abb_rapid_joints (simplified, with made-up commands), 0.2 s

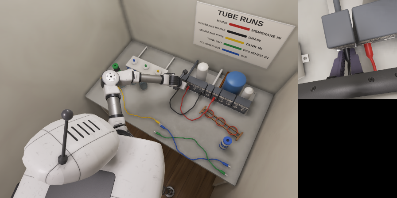R joints -30 103 113 107 112 50 -67, 792 -198 880, 44 -18 -88, -38 -92 0, 13. Torso joints 679. Base. Camera 105 -271 1993, 43 22 -87, 20 -97 -15
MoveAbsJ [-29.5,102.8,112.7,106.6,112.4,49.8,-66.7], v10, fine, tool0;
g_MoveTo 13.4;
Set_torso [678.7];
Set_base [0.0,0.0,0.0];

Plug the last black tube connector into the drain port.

MoveAbsJ [-29.3,102.7,112.7,106.3,112.2,49.8,-66.5], v10, fine, tool0;
g_MoveTo 28.4;
Set_base [-0.1,0.1,0.0];
